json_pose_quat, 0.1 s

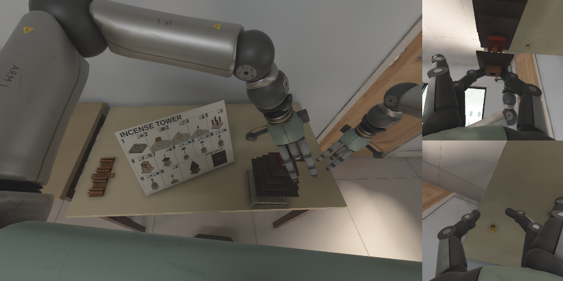R 544 -491 113, 0 0 -100, -61 80 0, 46, tips 0 -33 145, 23 102 129, 0 31 147, -23 103 129. L 411 -206 329, 1 -55 -84, 100 7 -3, 22, tips 0 22 144, 23 -87 141, 0 -18 146, -23 -87 141. Base. Camera 127 4 741, 57 5 -82, 9 -100 0
{"right": {"position": [0.544, -0.491, 0.113], "rotation": [0.002, -0.320, 0.947, 0.001], "gripper": 0.046, "thumb": [0.000, -0.033, 0.145], "index": [0.023, 0.102, 0.129], "middle": [0.000, 0.031, 0.147], "ring": [-0.023, 0.103, 0.129]}, "left": {"position": [0.411, -0.206, 0.329], "rotation": [0.198, 0.650, 0.704, -0.206], "gripper": 0.022, "thumb": [0.000, 0.022, 0.144], "index": [0.023, -0.087, 0.141], "middle": [0.000, -0.018, 0.146], "ring": [-0.023, -0.087, 0.141]}, "base": [0.000, 0.000, 0.000]}

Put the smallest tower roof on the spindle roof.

{"right": {"position": [0.544, -0.490, 0.112], "index": [0.023, 0.102, 0.130], "middle": [0.000, 0.032, 0.146], "ring": [-0.023, 0.102, 0.130]}, "left": {"position": [0.413, -0.206, 0.322], "gripper": 0.007, "thumb": [0.000, 0.008, 0.140], "index": [0.023, -0.090, 0.139], "middle": [0.000, 0.002, 0.137], "ring": [-0.023, -0.090, 0.139]}}
